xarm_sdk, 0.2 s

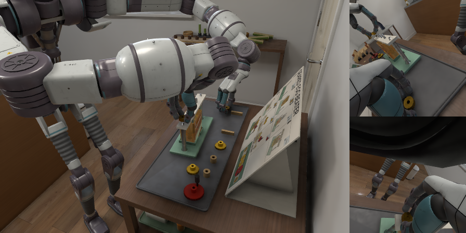R 641 102 166, -4 1 -100, -99 10 4, 19, tips 22 40 152, 33 80 154, 9 80 154. L 601 439 27, 0 -3 -100, -2 100 -3, 38, tips 21 -29 153, 33 -87 155, 9 -87 154. Base. Camera 1102 -402 605, -59 60 -54, 74 67 -6
right.set_servo_cartesian([640.9, 101.9, 166.0, 177.9, 0.4, -95.7])
right.set_gripper_position(138)
right.move_thumb(22.0, 40.1, 152.1)
right.move_index(33.2, 79.9, 154.0)
right.move_middle(9.0, 79.8, 153.6)
left.set_servo_cartesian([601.3, 439.1, 27.1, -178.4, 0.0, -179.0])
left.set_gripper_position(270)
left.move_thumb(21.4, -28.8, 153.2)
left.move_index(33.5, -87.2, 154.7)
left.move_middle(9.2, -86.9, 154.2)
base.move(0.0, 0.0, 0.0)

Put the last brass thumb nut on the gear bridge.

right.set_servo_cartesian([641.5, 102.3, 165.6, 177.9, 0.4, -95.8])
right.set_gripper_position(33)
right.move_thumb(22.7, 47.4, 150.1)
right.move_index(32.5, 75.6, 152.8)
right.move_middle(8.9, 76.2, 152.5)
left.set_servo_cartesian([600.4, 439.4, 25.6, -177.9, -0.1, -179.0])
left.set_gripper_position(232)
left.move_thumb(20.9, -31.8, 153.2)
left.move_index(33.5, -84.2, 154.7)
left.move_middle(9.2, -85.5, 154.3)
base.move(0.0, 0.2, 0.0)
